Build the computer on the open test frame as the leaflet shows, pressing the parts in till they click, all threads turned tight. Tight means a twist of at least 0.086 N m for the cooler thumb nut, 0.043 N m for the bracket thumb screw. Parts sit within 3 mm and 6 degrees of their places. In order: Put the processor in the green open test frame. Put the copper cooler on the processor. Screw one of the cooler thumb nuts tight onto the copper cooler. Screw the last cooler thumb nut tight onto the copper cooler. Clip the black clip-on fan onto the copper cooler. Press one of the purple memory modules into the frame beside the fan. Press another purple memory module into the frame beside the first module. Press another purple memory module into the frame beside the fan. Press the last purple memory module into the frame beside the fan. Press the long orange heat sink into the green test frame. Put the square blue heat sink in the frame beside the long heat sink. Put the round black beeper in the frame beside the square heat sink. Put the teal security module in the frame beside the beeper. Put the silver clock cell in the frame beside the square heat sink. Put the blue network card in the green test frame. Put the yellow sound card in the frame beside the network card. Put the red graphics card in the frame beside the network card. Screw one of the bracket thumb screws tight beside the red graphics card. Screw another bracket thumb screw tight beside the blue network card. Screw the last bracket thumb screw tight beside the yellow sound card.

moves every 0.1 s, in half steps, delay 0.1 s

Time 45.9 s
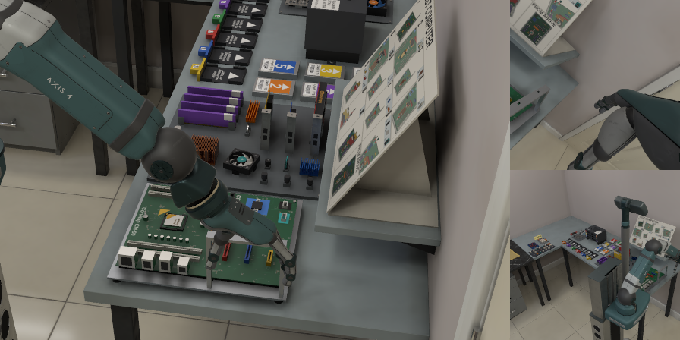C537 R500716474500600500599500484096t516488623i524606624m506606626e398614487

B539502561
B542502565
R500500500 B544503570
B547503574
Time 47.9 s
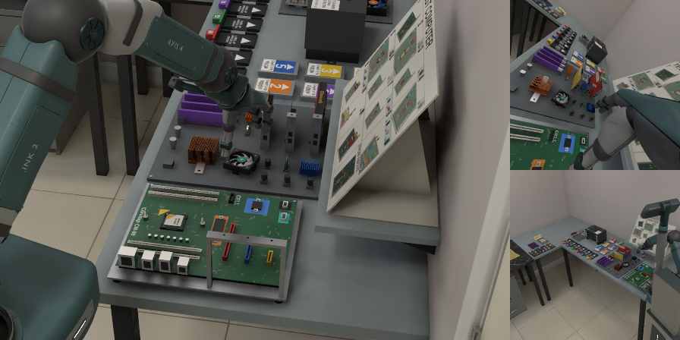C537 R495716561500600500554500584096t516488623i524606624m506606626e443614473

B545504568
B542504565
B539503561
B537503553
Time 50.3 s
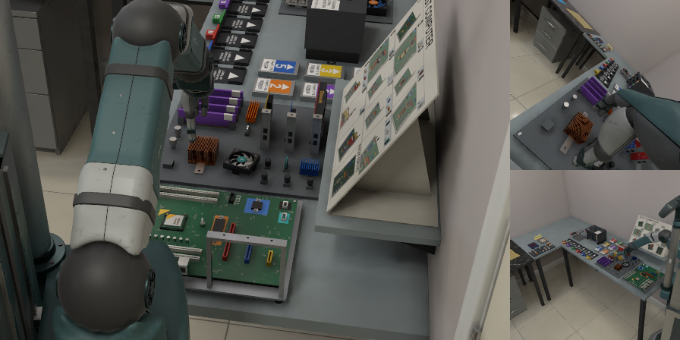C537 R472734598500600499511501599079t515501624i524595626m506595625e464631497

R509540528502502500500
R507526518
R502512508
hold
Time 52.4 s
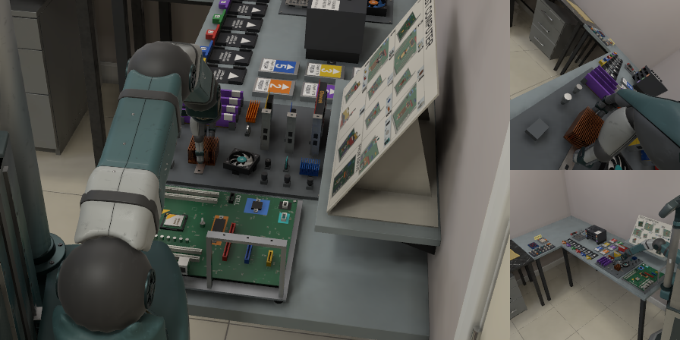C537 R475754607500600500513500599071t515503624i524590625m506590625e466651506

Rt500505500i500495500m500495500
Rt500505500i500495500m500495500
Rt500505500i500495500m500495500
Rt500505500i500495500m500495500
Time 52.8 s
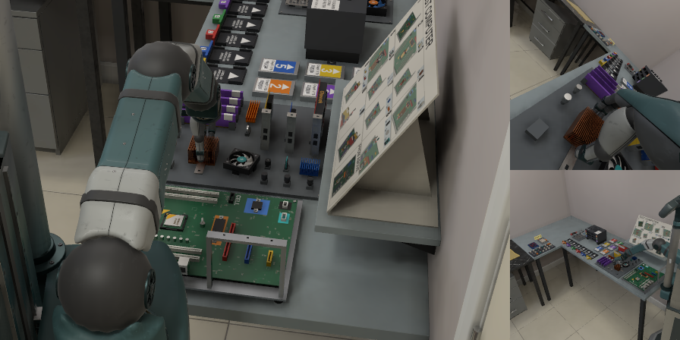C537 R475754607500600500513500599060t515509624i524584625m506584625e466651506

Rt500505500i500495500m500495500
Rt500499500i501500500m500495500
Rt500506500i500497500m500497500
Rt501515499i499494500m500495499
Rt501522497i499490499m500492498
hold
Rt501521497i499489499m500489498
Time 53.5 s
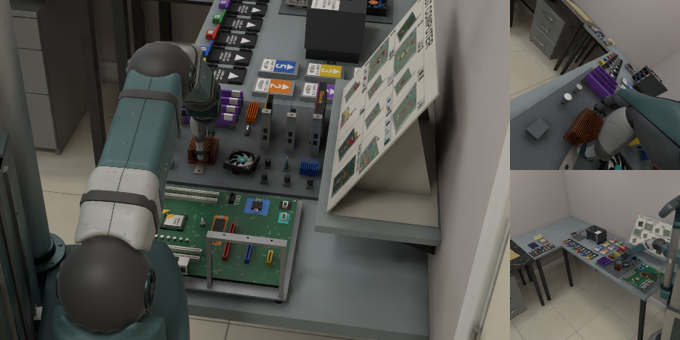C537 R475754607500600500513500599053t515512624i524580626m506580625e466651506

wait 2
R500486498
R500474498
R500460500
R496456492
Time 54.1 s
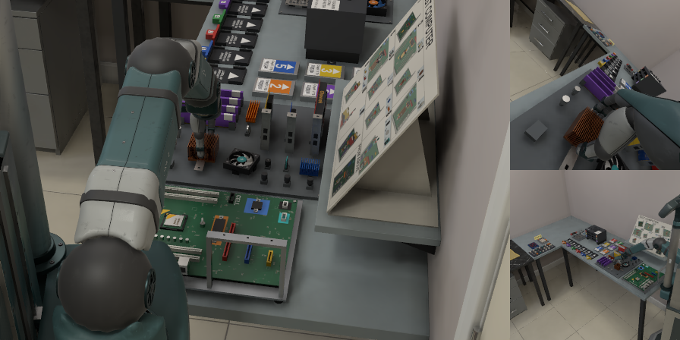C537 R475751607500600500513500599053t515512624i524580626m506580626e466649505

R480460461500498500500
R463470426500496500500
R454478406500494500500
R454482402500494500500
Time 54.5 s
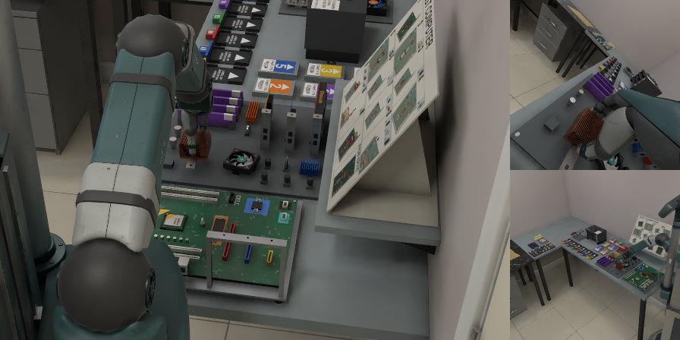C537 R469744595500600501510499599053t515512624i524580626m506580626e463634499

R452486400498494500500
R450486400498492500500
R450484402498492500500
R452484402498492500500
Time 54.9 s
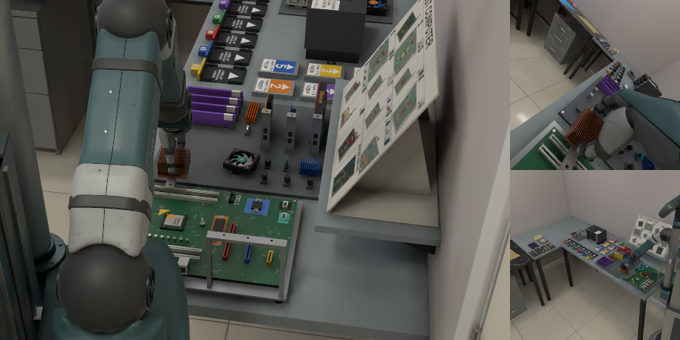C537 R460741577500600501506499600053t515512624i524580626m506580626e460623492

R452486402498492500500
R450486402498490500500
R450486402498490500500
R450486404500490500500
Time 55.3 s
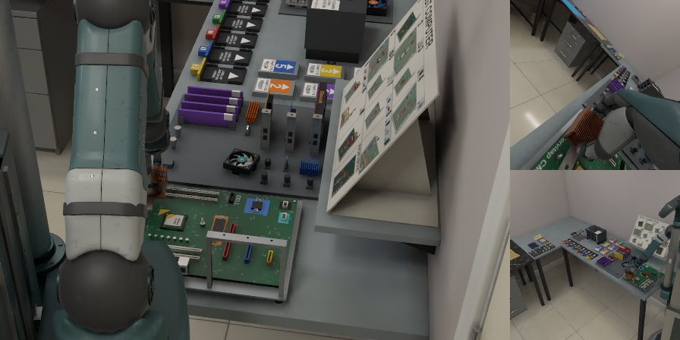C537 R449738554500600500498500600053t515512624i524580626m506580626e454611479

R456488414500490500500
R463490428498490500500
R472492449498492500500
R479494467
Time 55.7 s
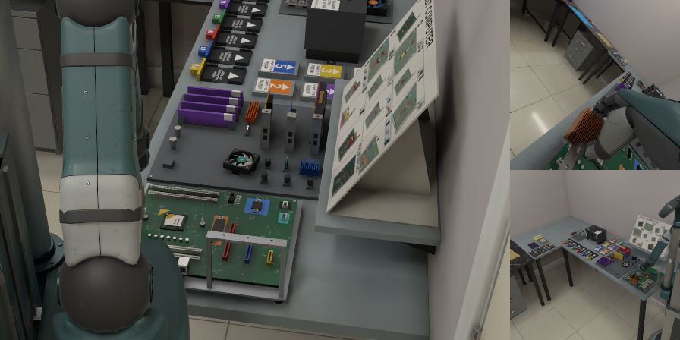C537 R442736540500600501492499600053t515512624i524580626m506580626e452606473

R487496483
R496498492498498500500
hold
hold
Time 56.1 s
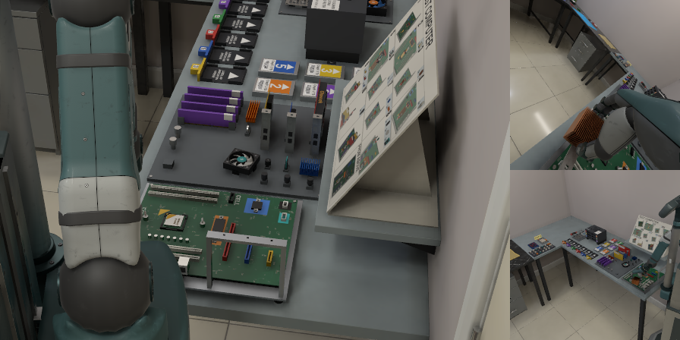C537 R441736537500600500490500600053t515512624i524580626m506580626e451604470

hold
B498500497
B495500492
B490500485
B486500479
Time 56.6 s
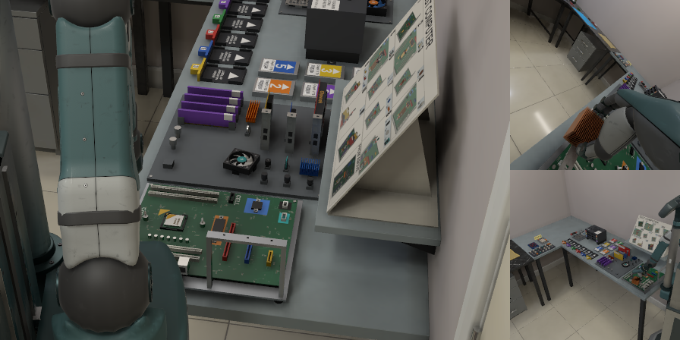C537 R441736537500600500491500600053t515512624i524580626m506580626e451604470

B482500473
B479501467
B475501461
B471501456
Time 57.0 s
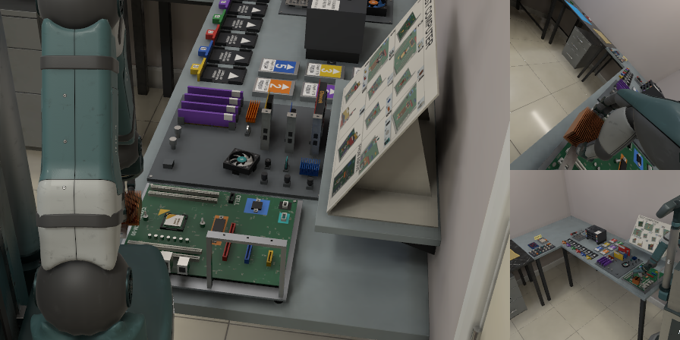C537 R443736536500600500499500600053t515512624i524580626m506580626e447604469

B467501451
R500498500 B464502445
B461502440
R502498499 B458502435
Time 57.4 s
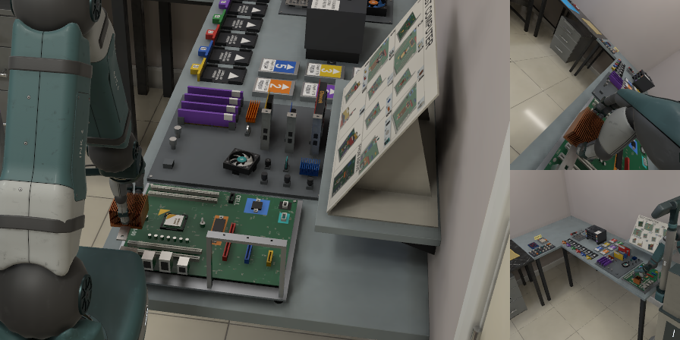C537 R445736534500600500513500599053t515512624i524580626m506580626e440604467

B455503432
R502498499500502500500 B453503426
R502498499 B451504424
B449504421
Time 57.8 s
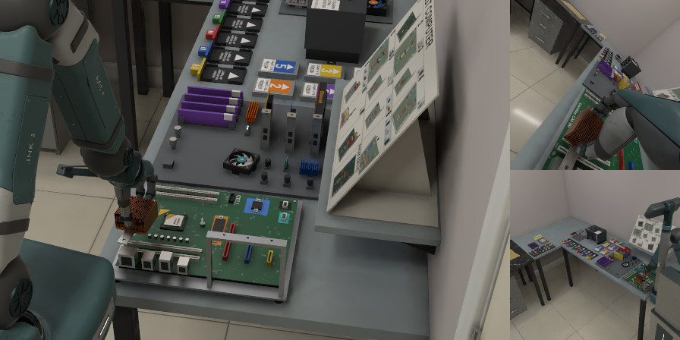C537 R449736531500600500533500595053t515512624i524580626m506580626e431604466

B446504418
B445504417
B444505413
B443505411
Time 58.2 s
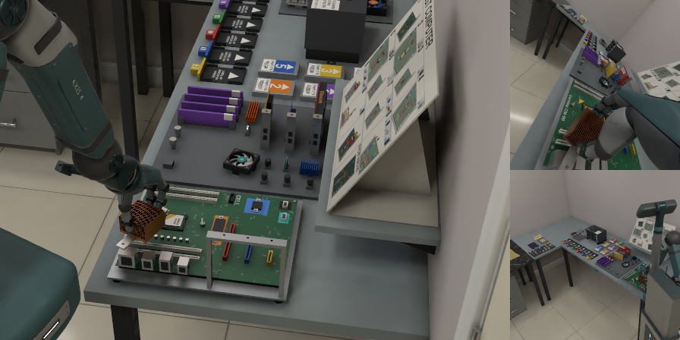C537 R452736527500600500554500584053t515512624i524580626m506580626e419604468

B443505412
B443505412
B442505411
B442505412
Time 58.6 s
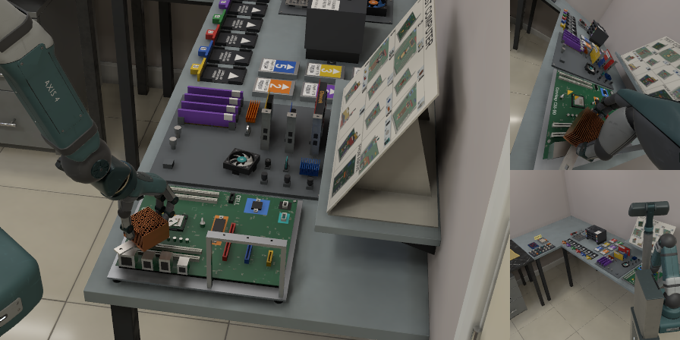C537 R454736521500600500574500567053t515512624i524580626m506580626e407604472

B443505413
B445505414
B446505416
B447505419
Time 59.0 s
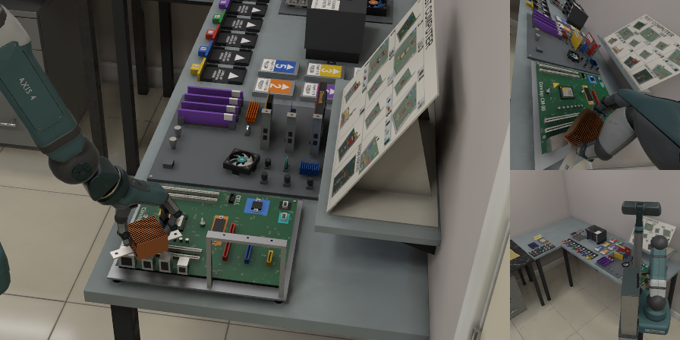C537 R455736514500600500590500543053t515512624i524580626m506580626e395604482

B448505422
B450504425
B452504428
B455504432
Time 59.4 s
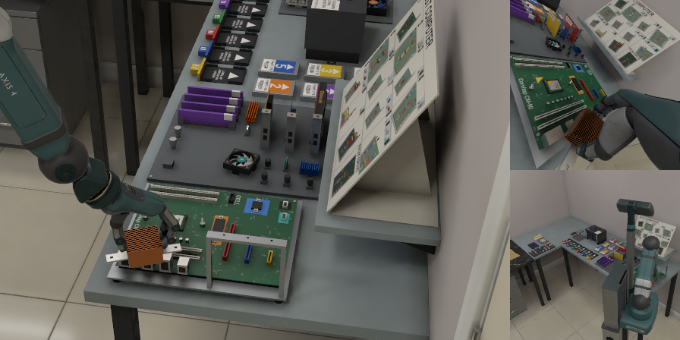C537 R454736510500600500597500524053t515512624i524580626m506580626e389604489

B458504436
B461503443
B464503449
B467502455
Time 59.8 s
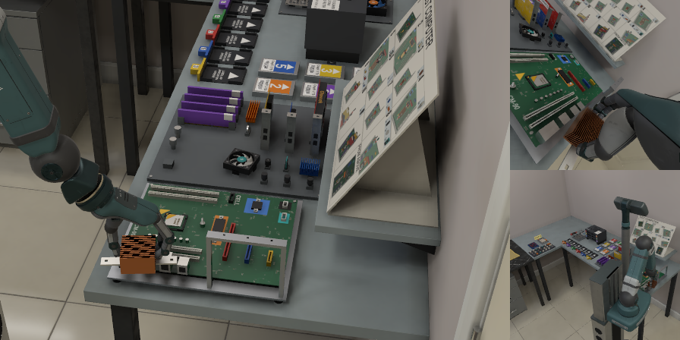C537 R452736505500600500600500504053t515512624i524580626m506580626e385604498

R500498500 B471502459
B474502466
B478501471
B482501478
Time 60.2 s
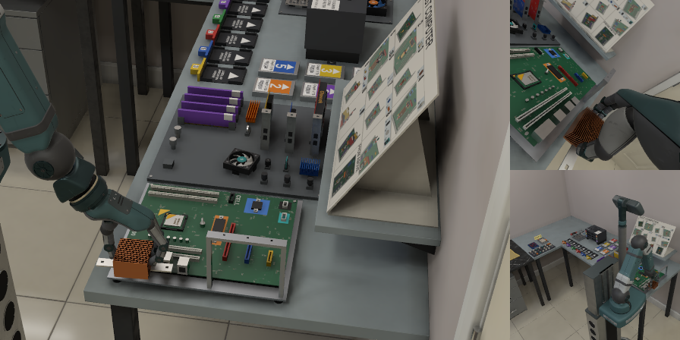C537 R450736502500600500599500489053t515512624i524580626m506580626e383604506

R499496502 B486501482
B490501486
R501498502500498500500 B494501491
B496501496
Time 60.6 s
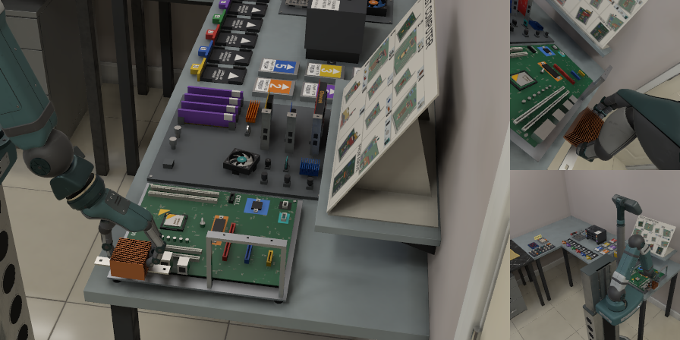C537 R450736502500600501599500485053t515512624i524580626m506580626e382604508

B490501498
B477501499
B462501503
B449500509
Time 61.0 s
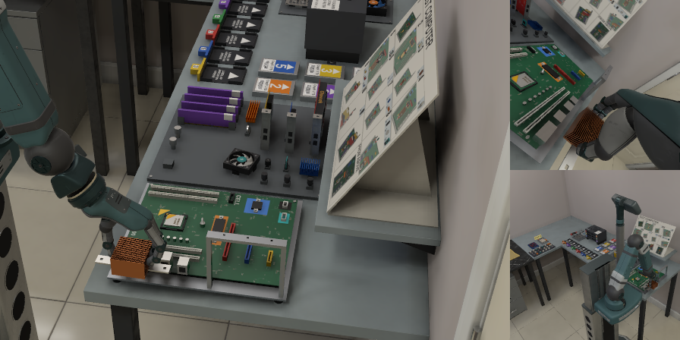C537 R450736504500600501599500483053t515512624i524580626m506580626e383604512

B442499511
B440499510
B444499509
B452499508
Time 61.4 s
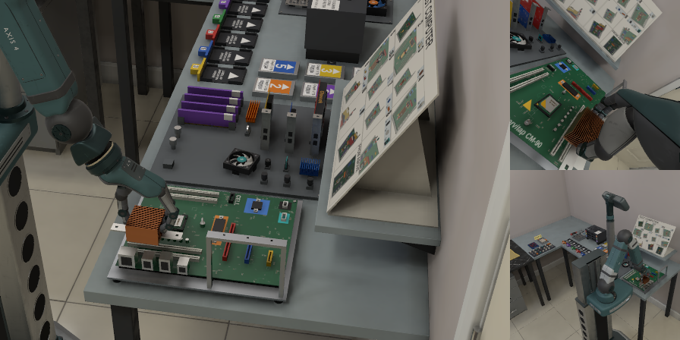C537 R455736530500600500599500483053t515512624i524580626m506580626e388604540

B464498507
B480498506
hold
hold
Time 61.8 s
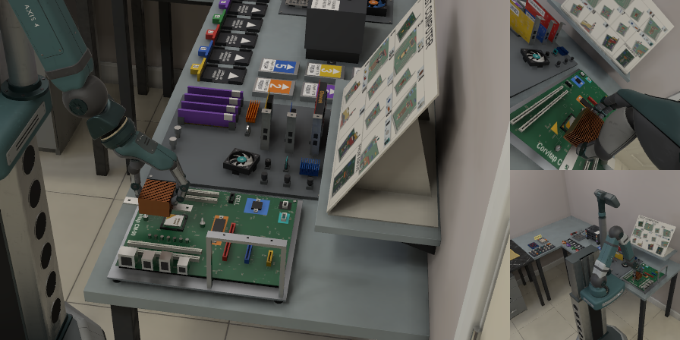C537 R457736544500600500599500485053t515512624i524580626m506580626e390604550

hold
hold
hold
hold
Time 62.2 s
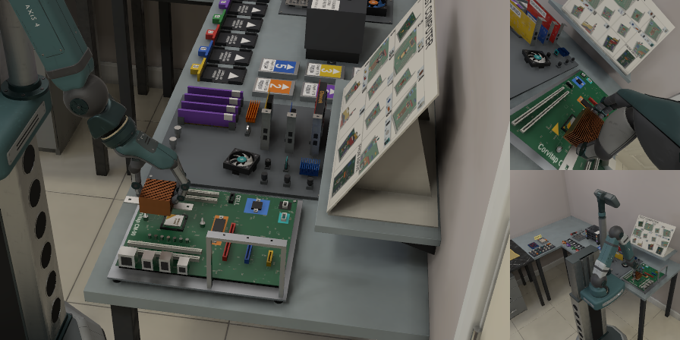C537 R457736544500600500599500485053t515512624i524580626m506580626e390604550

hold
hold
R512506505 B500500500
R526514509
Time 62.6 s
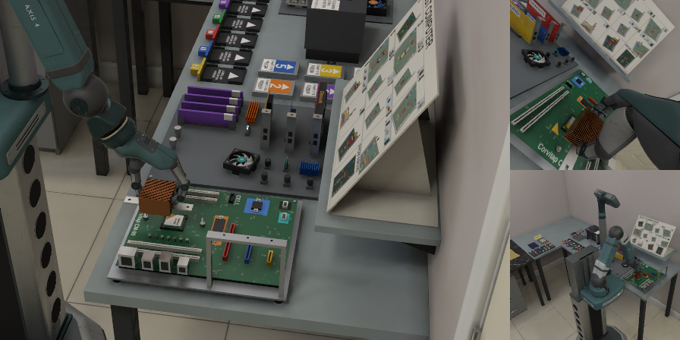C537 R457736544500600500599500485053t515512624i524580626m506580626e390604550

R533520511502498499500
R528522510
R517520507
R506518505
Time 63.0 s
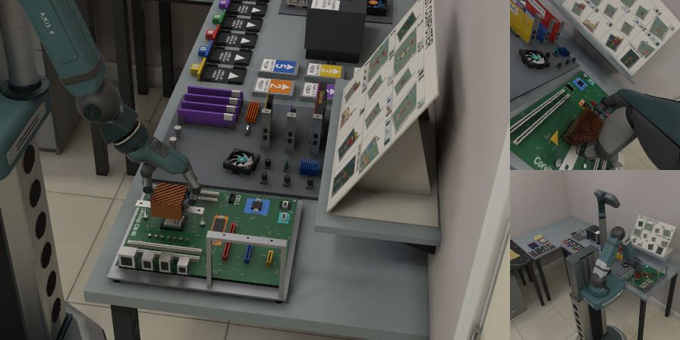C537 R463740546500600501599500486053t515512624i524580626m506580626e395608550

hold
hold
hold
R500498500
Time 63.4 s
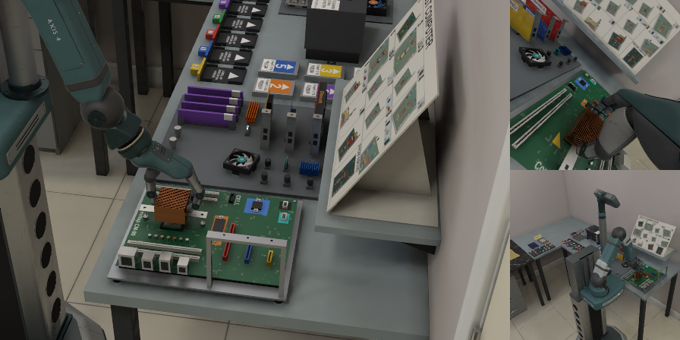C537 R464743546500600501599500486053t515512624i524580626m506580626e398610550

hold
R500502500
R500506500
R500510500
R499508498
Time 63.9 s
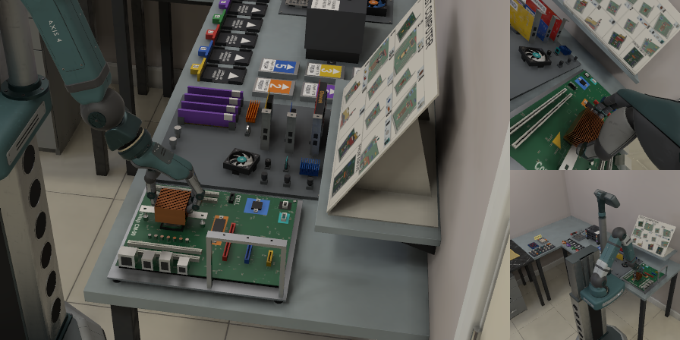C537 R464744546500600501599500486053t515512624i524580626m506580626e399611550

R498504499
R498500501
hold
hold
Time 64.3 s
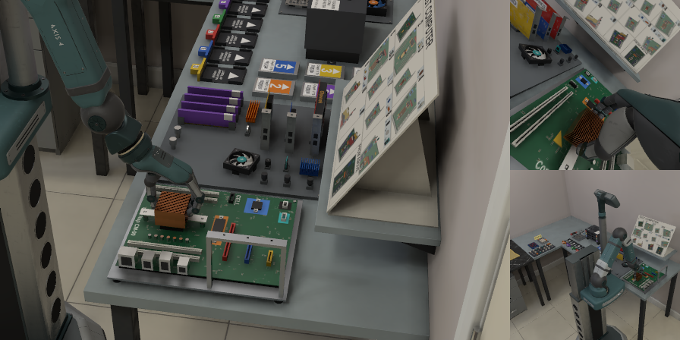C537 R464745546500600501599500486053t515512624i524580626m506580626e400612550

R500504500
R500510500
R500510500
R500508500
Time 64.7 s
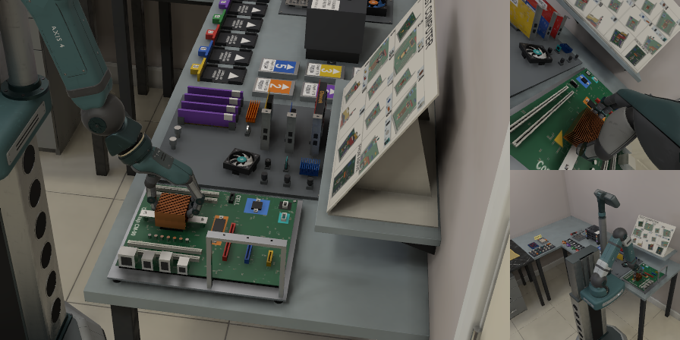C537 R464746546500600501599500486053t515512624i524580626m506580626e401612550

hold
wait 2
R498502501t501511499i500495499m500495499
R498500501t499500500i500499500m500499500
Rt500498500i500502500m500502500
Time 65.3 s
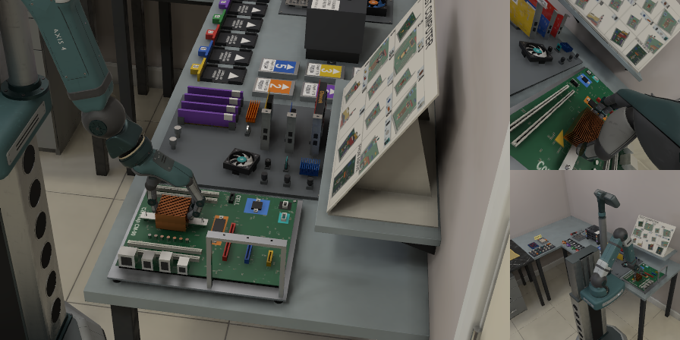C537 R464747546500600501599500486053t515512624i524580626m506580626e402613550

R500494500t500496500i500504500m500504500
R500478500t500492500i500510500m500510500
R496460495500502500500t500492500
R481458472500508500500t500496500i500505500
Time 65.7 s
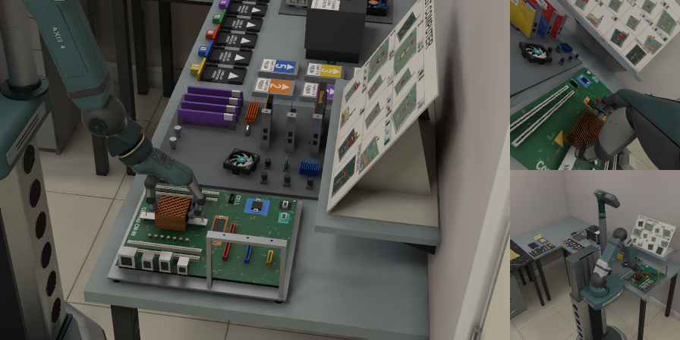C537 R464746546500600501599500486063t515507625i524585626m506585626e400612550

R467464445500514500500m500501500
R453480422500520500500t500501500
R445490408498524501500
R441498401498526501500
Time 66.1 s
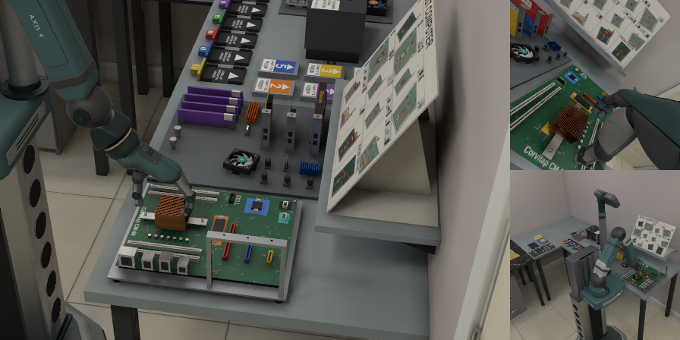C537 R458739537500600501597500477072t515503625i524590626m506590626e392606547

R441498403499526502500
R446498412499524502500
R453498422498520501500
R465500440498516501500
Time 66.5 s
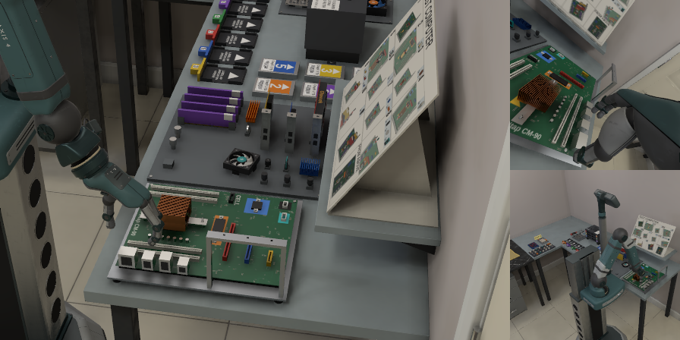C537 R445738517500600501591501458072t515503625i524590626m506590626e386604538

R476500457498510501500
R487500477498506501500
hold
hold
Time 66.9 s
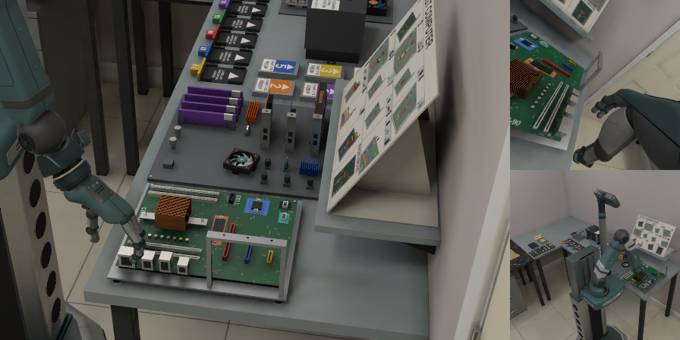C537 R441738510500600500588500453072t515504625i524590626m506590626e384604536

hold
R500500500500500500500
Rt500499500i499502500m500494498
Rt500494500i496507500m499477490
Rt500488500i493512499m499462473
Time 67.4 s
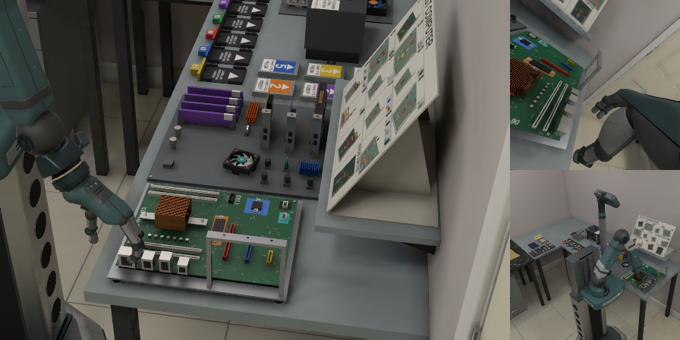C537 R441738509500600500588500452071t515503625i523592626m506586624e384604536

Rt500487499i493512498m500463460
Rt500491498i497508498m498478465
Rm500491480
Ri498501499m501498493
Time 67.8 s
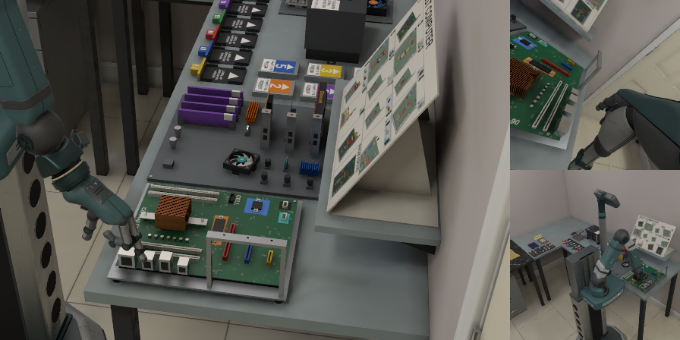C537 R441738509500600500588500452071t515488623i517605624m505544581e384604536

Rt500499500m501499494
Rt500509501i498495501m501500495
Rt500516501i499488500
R500502500
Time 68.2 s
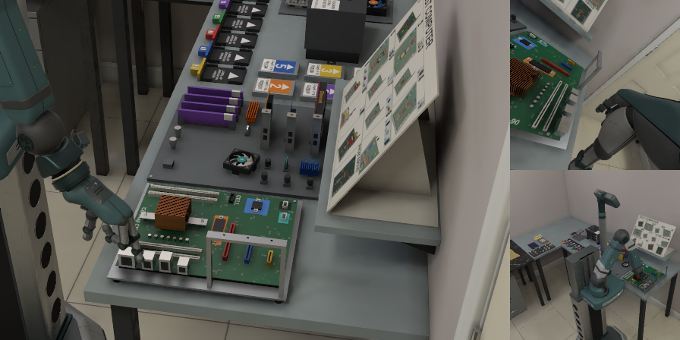C537 R441738509500600500588500452062t515494624i515598626m506543575e384604536

Rt500512500i500493499
Rt500514500i500491499
Rt500515500i500488500
Rt500512500i500488500
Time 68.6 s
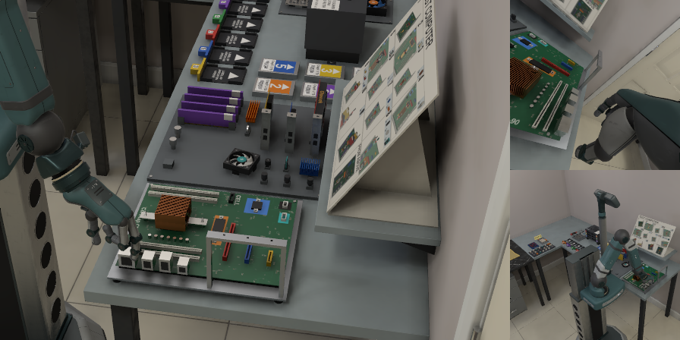C537 R441738509500600500588500452038t515512624i515585625m507544575e385604536

Rt500510500i500488500
Rt500508500i500488500 B497500500
Rt500508500i500490500 B490500500
Rt500501499i500496499m500500499 B481500500
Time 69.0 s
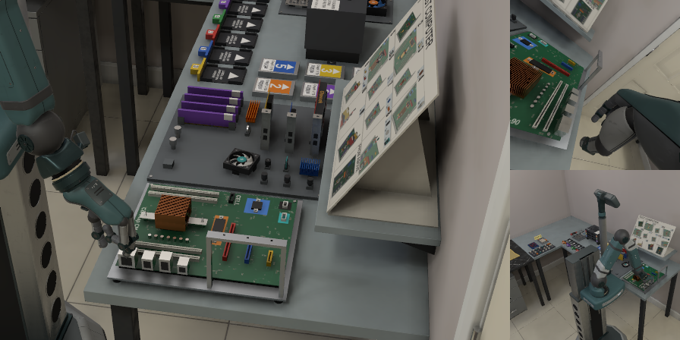C537 R441738510500600500588500452018t515524624i515570625m507544574e385604536

Rt500499500i500499500m499500500 B472500500
Rt501500500i500499500 B463500499
Rt501505499i501495499m500500499 B455500499
Rt500501500i500499500m500500499 B447500499
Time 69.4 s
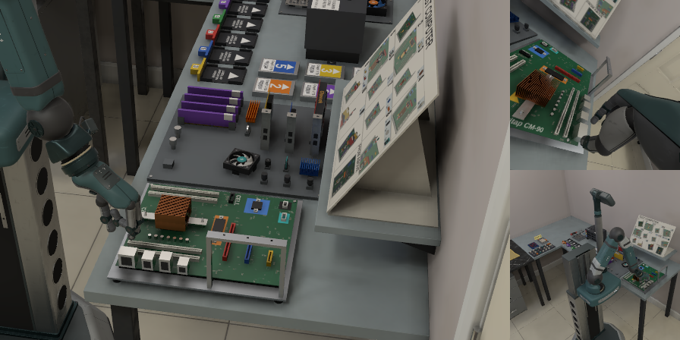C537 R443738522500600500588500452015t515525624i515567625m506544574e386604547

Rt500501500i500499500m501500500 B441500499
Rt499498501i499502501m500500501 B436500499
Rt500501500i500499500 B432500499
Rt500501500i499500500 B429500499
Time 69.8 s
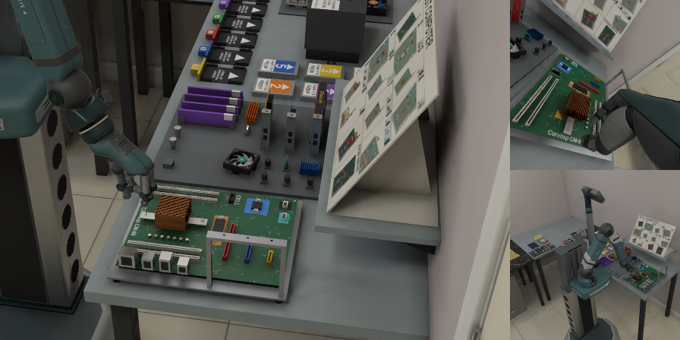C537 R447738547500600500588500452013t515526624i515566625m506543574e390604570

Rt500503499i500497499 B427500499
Rt500501500i499500500 B426500499
Rt500502500i500498500 B427500499
Rt500505499i501495499m500500498 B429500499
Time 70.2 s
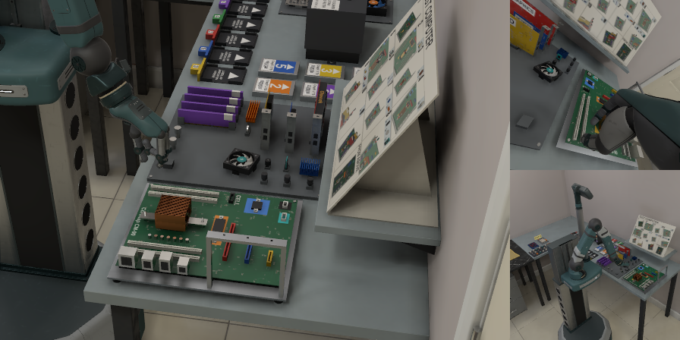C537 R452738577500600500588500452011t515528624i515565625m506543574e394604599

Rt500500501i500501500m500500499 B432500499
Rt500498501m500500501 B436500500
B442500500
R499500498t500499500m500500501 B448500500
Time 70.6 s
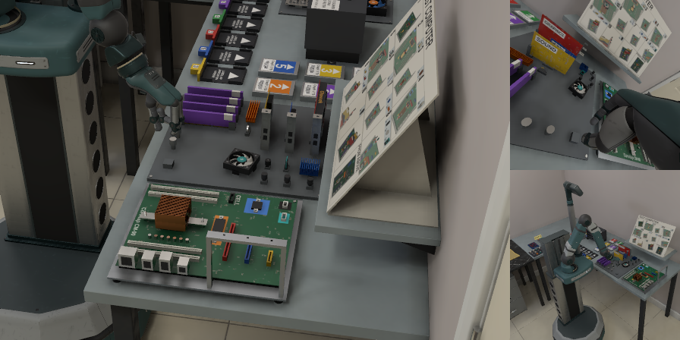C537 R456738604500600500588500452010t515529625i515565625m506543574e399604627

B455500499
B464500499
B473500500
B482500500
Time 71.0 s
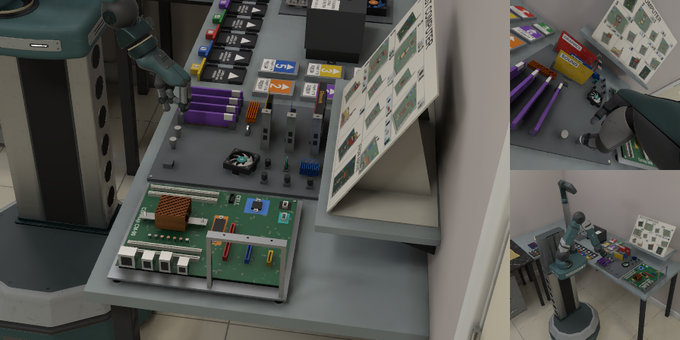C537 R459738621500600500588500452011t515528624i515565625m506543574e402604646

B490500500
hold
hold
hold
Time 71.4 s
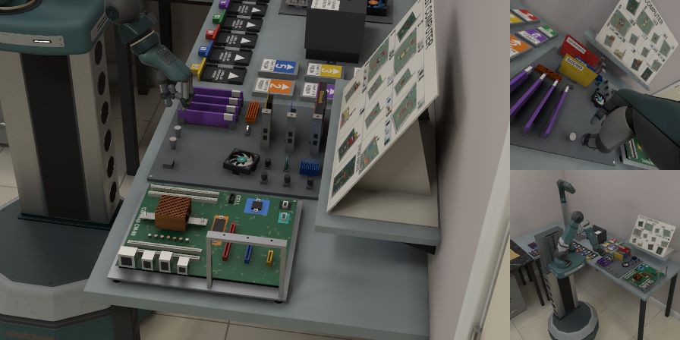C537 R459738624500600500587500452011t515528624i515565625m506543574e403604651

hold
R501524504
R501550504500498500500
R502566506
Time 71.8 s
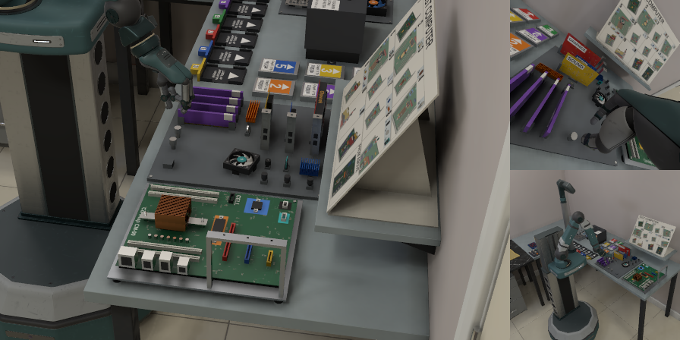C537 R459743625500600500588500452011t515528624i515565625m506543574e407607649

R502564506
R499550504
R498536501
R500518500
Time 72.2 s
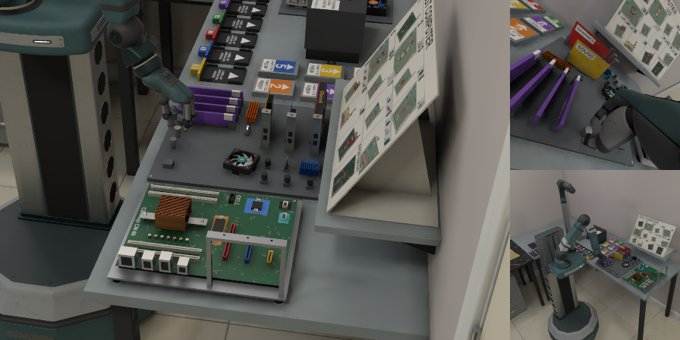C537 R460754625500600500588500453011t515528624i515565625m506543574e415615645

R500506500
hold
hold
R497500499t500506500i500496500
hold
